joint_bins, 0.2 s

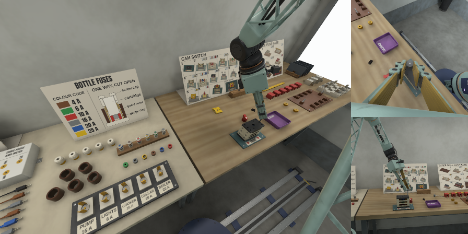R joints -16 22 118 -38 56 132, 628 -6 161, 0 -53 -85, -100 -2 1, 23. Torso joints 22. Base. Camera 55 238 602, 65 24 -72, 35 -94 0

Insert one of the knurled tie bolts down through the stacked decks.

128 133 131 124 122 134 24 128 128 128 128
